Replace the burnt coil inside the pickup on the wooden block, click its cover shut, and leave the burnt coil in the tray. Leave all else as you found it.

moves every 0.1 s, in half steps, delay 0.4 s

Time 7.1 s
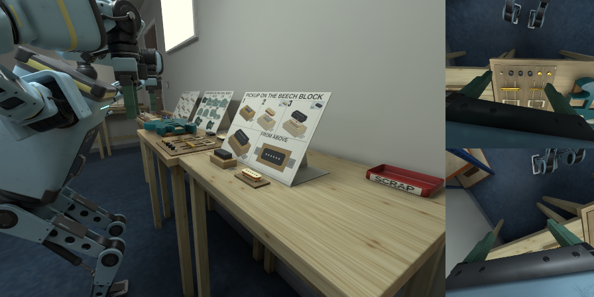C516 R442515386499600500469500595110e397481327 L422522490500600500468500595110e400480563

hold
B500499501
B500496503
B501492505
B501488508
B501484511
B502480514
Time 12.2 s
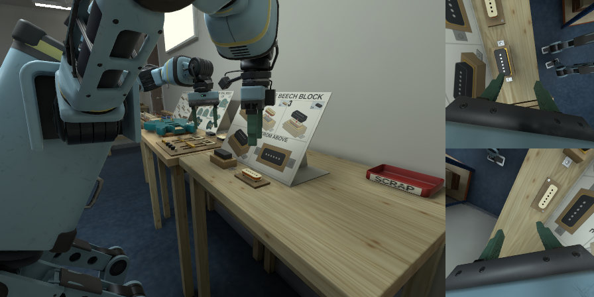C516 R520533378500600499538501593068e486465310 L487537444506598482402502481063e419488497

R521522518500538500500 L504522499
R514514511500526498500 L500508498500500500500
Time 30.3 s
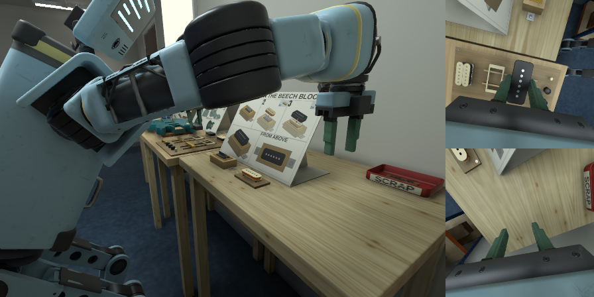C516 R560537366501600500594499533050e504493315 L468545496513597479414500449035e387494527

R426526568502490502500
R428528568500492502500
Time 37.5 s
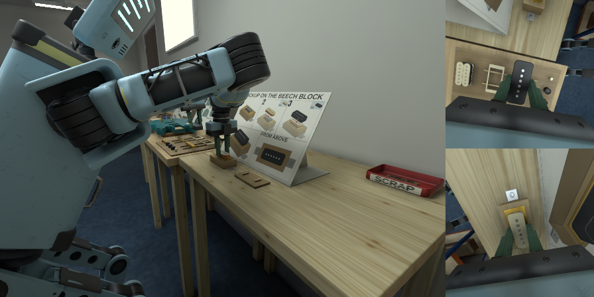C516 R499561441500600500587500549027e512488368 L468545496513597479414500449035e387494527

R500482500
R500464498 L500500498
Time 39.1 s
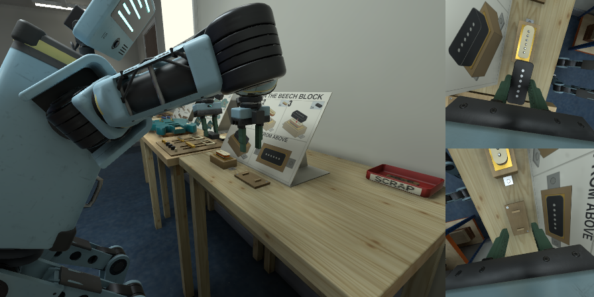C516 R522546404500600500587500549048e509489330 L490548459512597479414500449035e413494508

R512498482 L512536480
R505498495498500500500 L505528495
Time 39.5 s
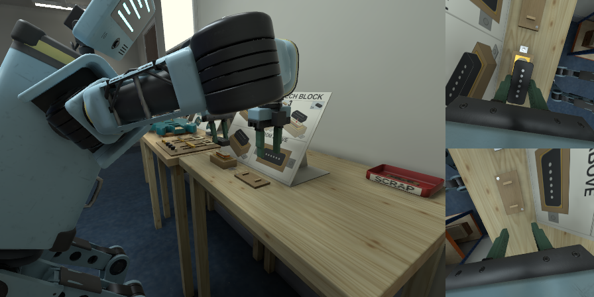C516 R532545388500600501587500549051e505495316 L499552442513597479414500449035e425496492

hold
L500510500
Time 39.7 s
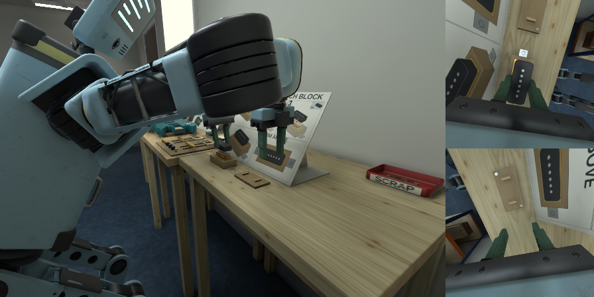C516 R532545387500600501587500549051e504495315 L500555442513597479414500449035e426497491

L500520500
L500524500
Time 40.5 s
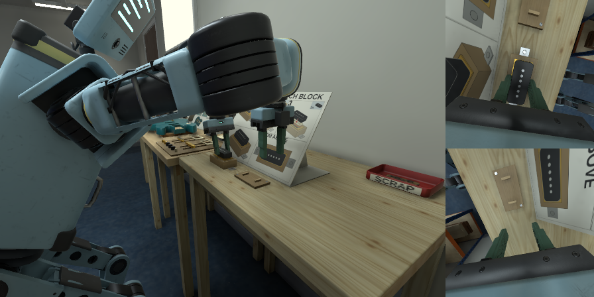C516 R532545387500600500587500549051e505495316 L500562442513597479414500449035e426501492

hold
L502514498
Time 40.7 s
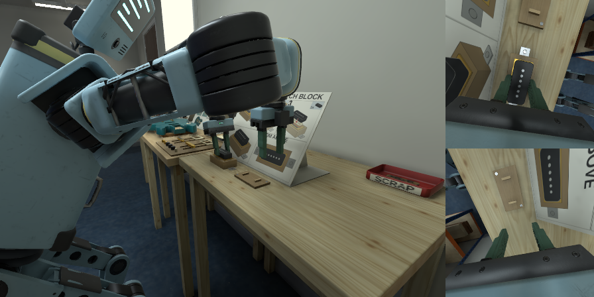C516 R532545387500600500587500549051e505495316 L500562442513597479414500449035e426501492

L502506498
L502500498
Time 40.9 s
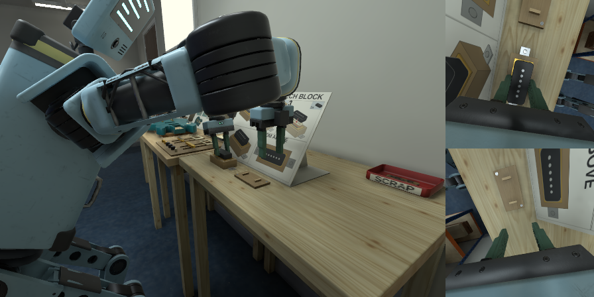C516 R532545387500600500587500549051e505495316 L500562442513597479414500449035e426502492

L502496500
hold
L502494500
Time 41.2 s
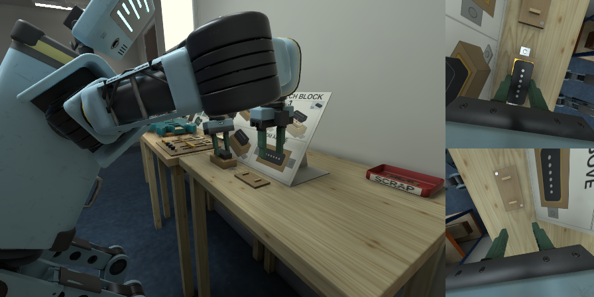C516 R532545387500600500587500549051e505495316 L500562442513597479414500449035e426502492

hold
hold
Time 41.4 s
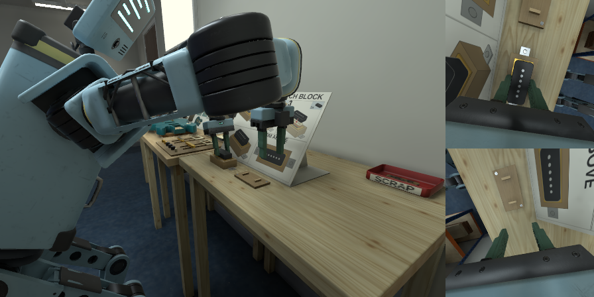C516 R532545387500600500587500549051e505495316 L500562442513597479414500449035e426501492

L500500500
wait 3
L500500500500500500515
hold
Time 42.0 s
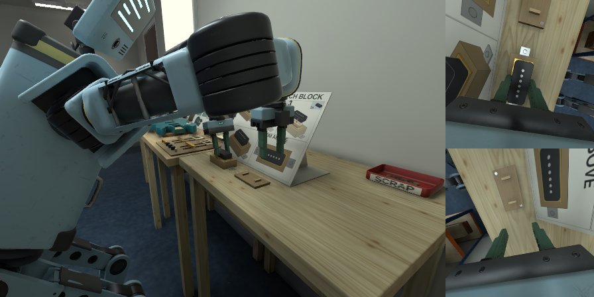C516 R532545387500600500587500549051e505495316 L500562442513597479414500449035e426501492

hold
hold
L500492500
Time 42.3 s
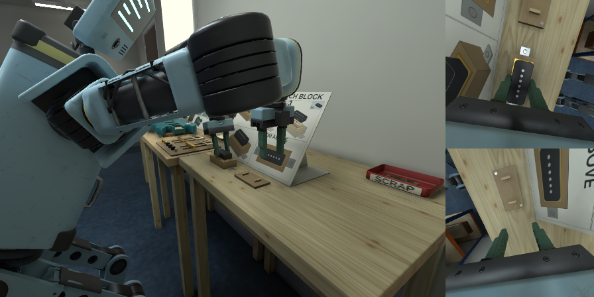C516 R532545387500600500587500549051e505495316 L500562442513597479414500449035e426501492

L500474500
L500454502
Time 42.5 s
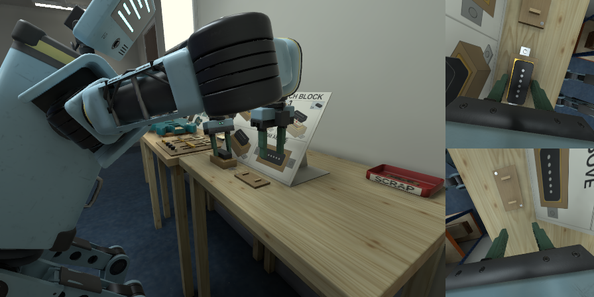C516 R532545387500600500587500549051e505495316 L500562442513597479414500449050e426501492

L497436504
L491426515
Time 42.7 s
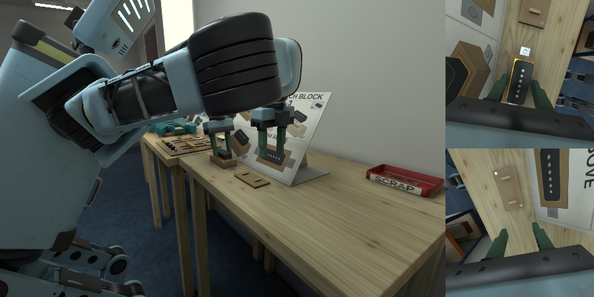C516 R532545387500600500587500549051e505495316 L500561442513597479414500449050e426501492

L479428535
L470436551
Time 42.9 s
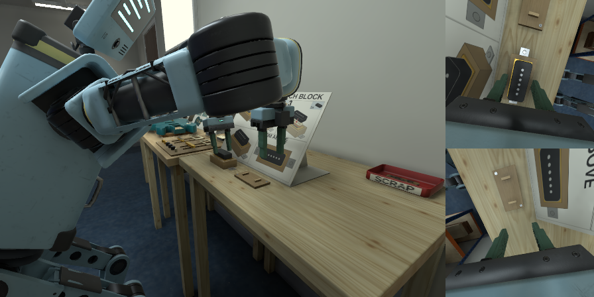C516 R532545387500600500587500549051e505495316 L500558442513597479414500449050e426500492

L467446559
L468458553
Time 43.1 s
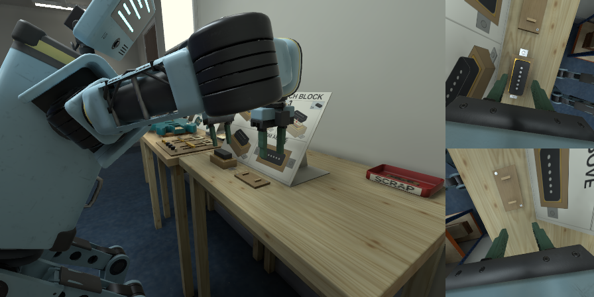C516 R532545387500600500587500549051e505495316 L499550442513597479414500449050e425497492

L477470538
L485482524
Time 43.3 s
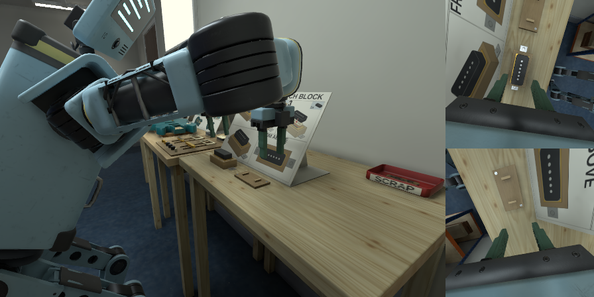C516 R533545387500600500587500549051e505495316 L497543447513597479414500449050e423493495

L494492511
hold
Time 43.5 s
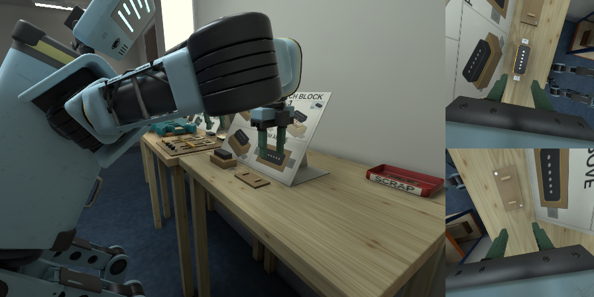C516 R532545387500600500587500549051e505495316 L493537453513597479414500449050e419490500

hold
hold
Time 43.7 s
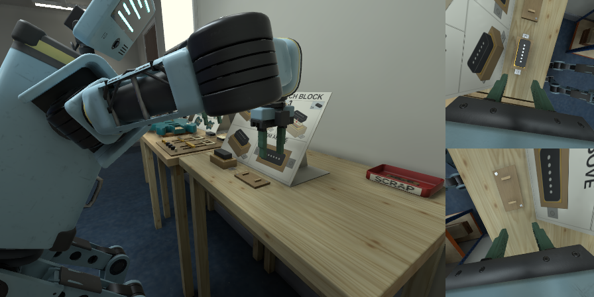C516 R532545387500600500587500549051e505495316 L491534457513597479414500449050e415488503

hold
hold
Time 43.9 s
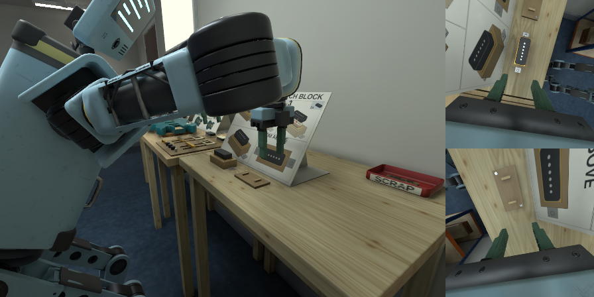C516 R532545387500600500587500549051e505495316 L490534458513597479414500449050e414488504

hold
hold
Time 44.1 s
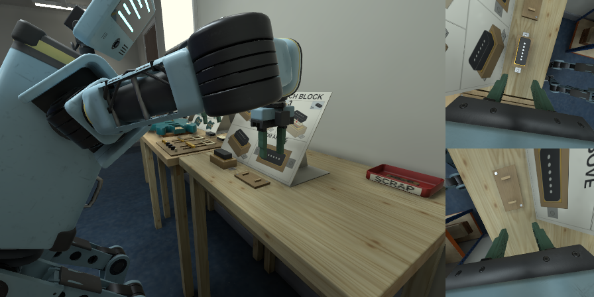C516 R532545387500600500587500549051e505495316 L490534458513597479414500449050e414488504

hold
hold
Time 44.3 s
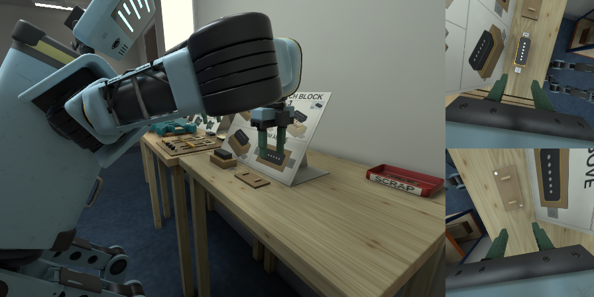C516 R532545387500600500587500549051e505495316 L490534458513597479414500449050e415488504

hold
hold
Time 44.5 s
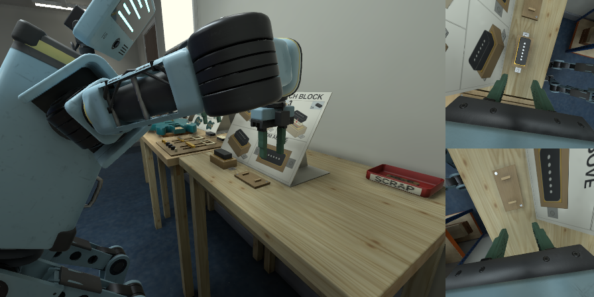C516 R532545387500600500587500549051e505495316 L490534458513597479414500449050e415488504

done
